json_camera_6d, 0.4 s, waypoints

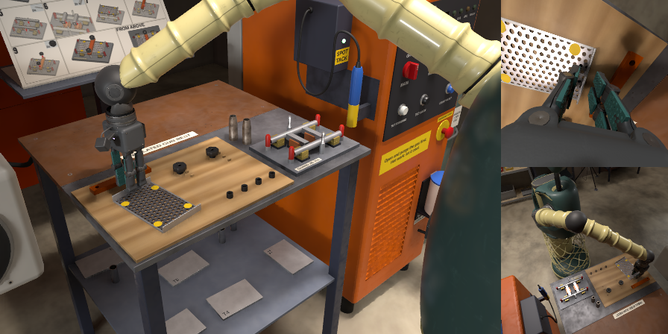R -282 26 1120, 1 86 51, -76 -33 56, 27. Camera 646, -1 -86 -52
{"arm": {"position": [-0.282, 0.026, 1.120], "rotation": [-0.653, 0.390, -0.649, -0.757, -0.331, 0.563], "gripper": 0.027}}

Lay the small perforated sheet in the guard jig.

{"arm": {"position": [-0.282, 0.040, 1.128], "rotation": [-0.647, 0.393, -0.654, -0.763, -0.326, 0.558], "gripper": 0.015}}
